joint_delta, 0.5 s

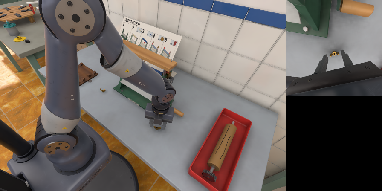R joints 31 29 109 0 42 -57, 366 -182 29, 0 0 -100, 44 -90 0, 44. Torso joints 393. Camera 42 -352 607, 54 43 -73, 63 -77 2

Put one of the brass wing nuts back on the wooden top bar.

R499519503500478501460
